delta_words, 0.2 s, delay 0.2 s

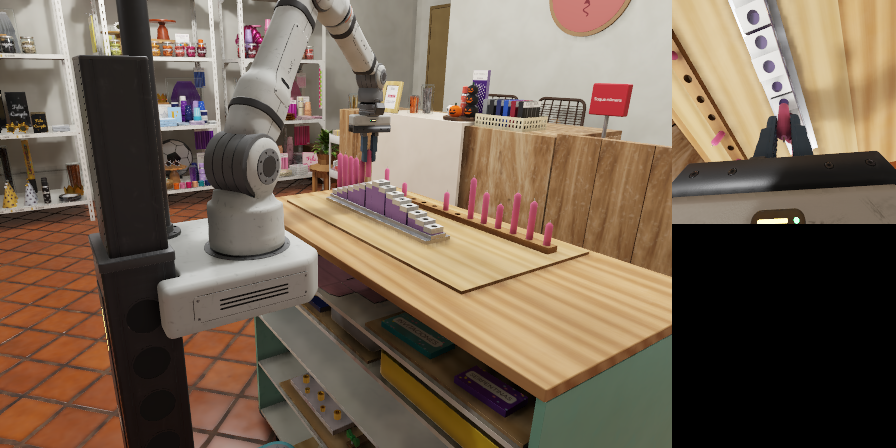R 96 236 1348, 0 100 0, -95 0 -30, 15. Base. Camera 409, 0 31 95, 100 -1 0

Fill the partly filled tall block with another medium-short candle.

R down 13 tipaway 0 close 6 B500500500
